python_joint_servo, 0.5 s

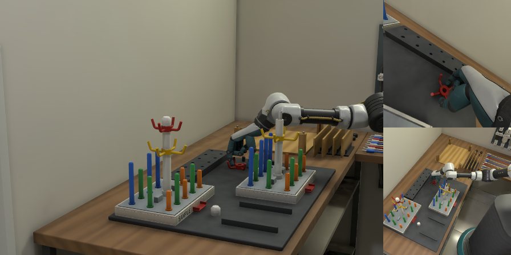R joints 10 35 83 20 -57 35, 499 -496 30, 10 11 -99, 84 -55 3, 23, tips 15 20 124, 15 73 126, 6 43 74, -10 40 66, -21 39 59. Torso joints 439. Base. Camera 925 1207 541, -15 -96 -22, -99 16 0
arm.servo_j([0.177, 0.604, 1.442, 0.349, -0.993, 0.615])
arm.gripper.move(0.023)
arm.move_thumb(0.015, 0.020, 0.124)
arm.move_index(0.015, 0.073, 0.126)
arm.move_middle(0.006, 0.043, 0.074)
arm.move_ring(-0.010, 0.040, 0.066)
arm.move_little(-0.021, 0.039, 0.059)
torso.move(0.439)
base.move(0.000, 0.000, 0.000)

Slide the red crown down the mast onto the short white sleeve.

arm.servo_j([0.177, 0.601, 1.436, 0.346, -0.987, 0.614])
arm.gripper.move(0.015)
arm.move_thumb(0.015, 0.025, 0.124)
arm.move_index(0.015, 0.065, 0.125)
arm.move_middle(0.006, 0.044, 0.074)
arm.move_ring(-0.010, 0.041, 0.066)
